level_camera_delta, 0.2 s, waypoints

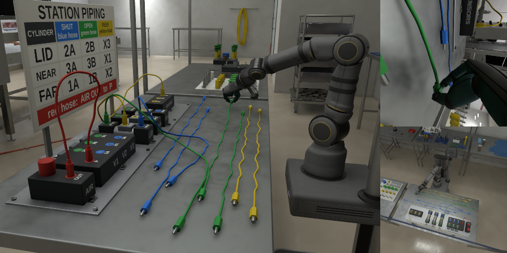R 174 329 1344, 18 73 66, -98 5 22, 2, tips 14 29 104, 14 50 106, 5 37 56. Base. Camera 357, 0 31 95, 100 0 0

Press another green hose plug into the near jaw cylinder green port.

R470466476486505507498t500509497i501488496m500500498 B500500500
